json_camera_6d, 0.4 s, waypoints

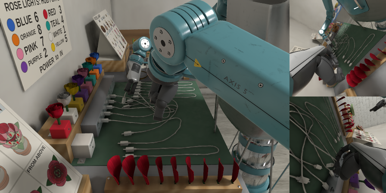R -81 -14 926, -44 80 42, 3 48 -88, 0, tips 18 40 106, 22 49 107, 6 45 63. L 23 36 460, -22 86 47, -1 48 -88, 8, tips 17 -30 106, 18 -63 108, 6 -44 74. Base. Camera 512, -3 -88 -48
{"right": {"position": [-0.081, -0.014, 0.926], "rotation": [0.899, 0.369, 0.235, 0.034, 0.477, -0.878], "gripper": 0.000, "thumb": [0.018, 0.040, 0.106], "index": [0.022, 0.049, 0.107], "middle": [0.006, 0.045, 0.063]}, "left": {"position": [0.023, 0.036, 0.460], "rotation": [0.975, 0.199, 0.097, -0.010, 0.478, -0.878], "gripper": 0.008, "thumb": [0.017, -0.030, 0.106], "index": [0.018, -0.063, 0.108], "middle": [0.006, -0.044, 0.074]}, "base": [0.000, 0.000, 0.000]}

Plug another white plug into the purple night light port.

{"right": {"position": [-0.083, 0.012, 0.915], "rotation": [0.899, 0.369, 0.234, 0.033, 0.477, -0.878], "gripper": 0.000, "thumb": [0.018, 0.046, 0.103], "index": [0.020, 0.044, 0.104], "middle": [0.006, 0.044, 0.063]}, "left": {"position": [0.023, 0.036, 0.460], "rotation": [0.975, 0.199, 0.097, -0.010, 0.478, -0.878], "gripper": 0.009, "thumb": [0.018, -0.029, 0.107], "index": [0.017, -0.063, 0.108], "middle": [0.006, -0.043, 0.074]}, "base": [0.000, 0.000, 0.000]}
